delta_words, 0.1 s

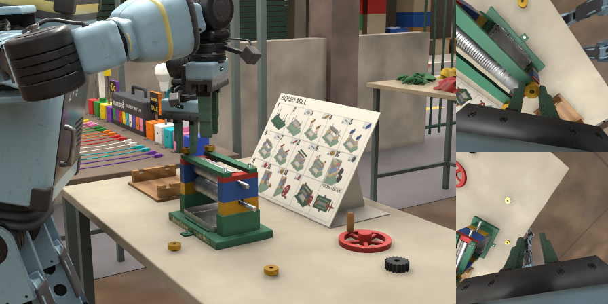R -38 229 1165, -1 100 0, -25 0 -97, 30. L -108 360 1589, -1 100 0, -89 0 45, 27. Base. Camera 544, 0 23 97, 100 2 0

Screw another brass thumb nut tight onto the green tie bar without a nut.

R right 0 L right 1 cw 14 close 27 B500500500
